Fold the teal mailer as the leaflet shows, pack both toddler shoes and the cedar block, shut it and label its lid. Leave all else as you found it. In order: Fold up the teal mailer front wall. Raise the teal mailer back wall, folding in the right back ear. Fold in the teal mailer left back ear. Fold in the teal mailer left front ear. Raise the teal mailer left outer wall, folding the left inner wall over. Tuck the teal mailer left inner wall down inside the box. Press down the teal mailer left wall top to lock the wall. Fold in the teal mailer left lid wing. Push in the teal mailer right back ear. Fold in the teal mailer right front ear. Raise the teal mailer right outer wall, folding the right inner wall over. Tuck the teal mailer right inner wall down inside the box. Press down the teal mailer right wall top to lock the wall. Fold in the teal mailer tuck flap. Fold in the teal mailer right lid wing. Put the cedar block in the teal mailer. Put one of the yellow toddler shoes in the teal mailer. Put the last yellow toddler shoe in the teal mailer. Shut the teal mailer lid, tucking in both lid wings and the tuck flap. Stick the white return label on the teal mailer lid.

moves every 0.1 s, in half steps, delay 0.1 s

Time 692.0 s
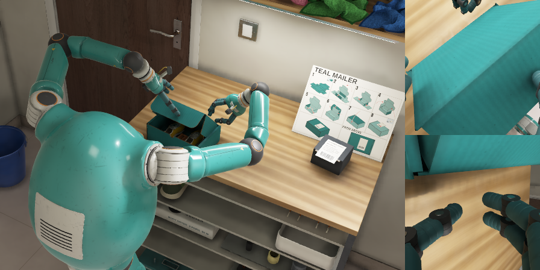C539 R530819678436573524439432541021t500481646i512518647m488518647e556786589 L492790660559579515524500403126t500573646i512427647m488427646e388749682

R463524495 L512534493497500490500
R476522481 L505538502506498490500
R489512483 L506538506510498490500t500499500
L506538511512500489500
Ri500499500 L503538510512500489500t500497501
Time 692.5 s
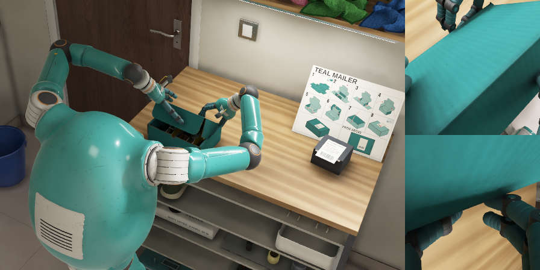C539 R523824677437574524438433542021t500481646i512519647m488518647e555790588 L494798659566573515523499403126t500577645i512427647m488427646e388756683

L501538506515498490500t500495501
L499538498519496494500t500494502
L496534493521496500500t500493502
L495520496514498501500t500493503
L498508501507498501500t500493503
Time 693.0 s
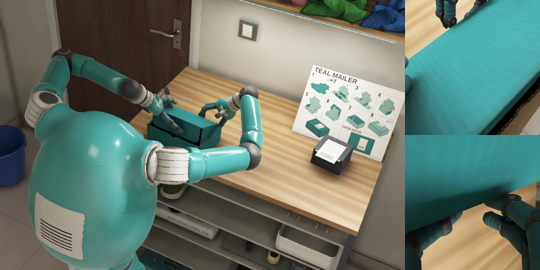C539 R523824677437574524438433542021t500481646i512519647m488518647e555790588 L494807658570567525524511403126t500576644i512427647m488427646e389765683

Ri500498499 Lt500493503
Lt500493503
Rt500497500i500501500m500503500 L498504505t500493503
Ri500501500 L494510497505496502500t500492503
Ri500502500 L490518490509496504500t500492503
